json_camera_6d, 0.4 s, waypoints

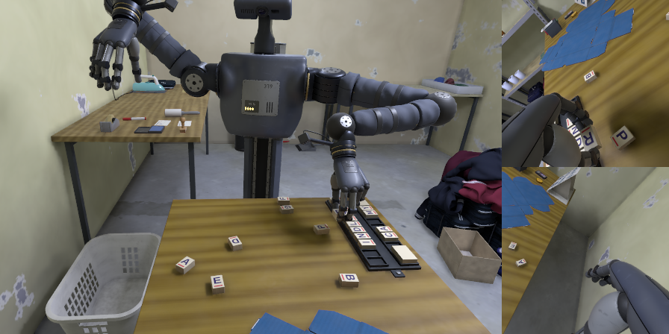R -287 -199 727, -3 93 38, -14 37 -92, 96, tips 15 -12 123, 21 106 124, 4 106 125, -13 107 122, -28 104 102. L 225 114 802, -4 93 37, -12 -37 92, 31, tips 15 -23 124, 24 -69 125, 6 -69 126, -10 -42 57, -22 -41 52. Base. Camera 465, 3 -93 -38
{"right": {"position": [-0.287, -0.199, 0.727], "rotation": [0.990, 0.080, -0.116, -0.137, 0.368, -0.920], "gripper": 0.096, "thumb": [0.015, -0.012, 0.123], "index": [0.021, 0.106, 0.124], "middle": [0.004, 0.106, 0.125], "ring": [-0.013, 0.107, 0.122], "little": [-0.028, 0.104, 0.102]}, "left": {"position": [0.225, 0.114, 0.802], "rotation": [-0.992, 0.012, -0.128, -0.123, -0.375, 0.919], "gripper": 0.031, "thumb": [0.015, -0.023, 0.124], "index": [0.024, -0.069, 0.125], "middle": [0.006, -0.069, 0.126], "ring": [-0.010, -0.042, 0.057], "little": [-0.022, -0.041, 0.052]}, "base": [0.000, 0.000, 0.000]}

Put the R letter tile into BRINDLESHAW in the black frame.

{"right": {"position": [-0.287, -0.199, 0.727], "rotation": [0.990, 0.080, -0.116, -0.138, 0.368, -0.919], "gripper": 0.096, "thumb": [0.015, -0.012, 0.123], "index": [0.021, 0.106, 0.124], "middle": [0.004, 0.106, 0.125], "ring": [-0.013, 0.107, 0.122], "little": [-0.028, 0.104, 0.102]}, "left": {"position": [0.242, 0.125, 0.777], "rotation": [-0.842, 0.174, -0.511, -0.539, -0.328, 0.776], "gripper": 0.016, "thumb": [0.015, -0.030, 0.123], "index": [0.024, -0.064, 0.125], "middle": [0.006, -0.065, 0.124], "ring": [-0.010, -0.042, 0.057], "little": [-0.021, -0.041, 0.053]}, "base": [0.000, 0.000, 0.000]}
